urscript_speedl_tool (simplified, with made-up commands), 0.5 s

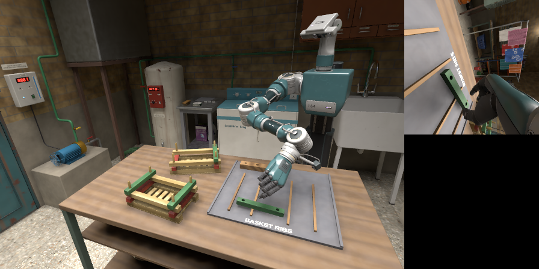R 184 488 639, -60 77 20, -32 0 -95, 21, tips 15 22 124, 15 72 126, 7 44 74, -10 40 66, -21 39 59. Base. Camera 1427, -2 38 93, 100 6 0

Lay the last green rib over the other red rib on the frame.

speedl(in_tool([0.027, 0.031, 0.014, 0.06, -0.01, 0.07]), a=5)
rq_move(198)
set_thumb([0.000, 0.000, 0.000])
set_index([0.000, 0.000, 0.000])
set_middle([0.000, 0.000, 0.000])
set_ring([0.000, 0.000, 0.000])
set_little([0.000, 0.000, 0.000])
set_base([0.000, 0.000, 0.000])
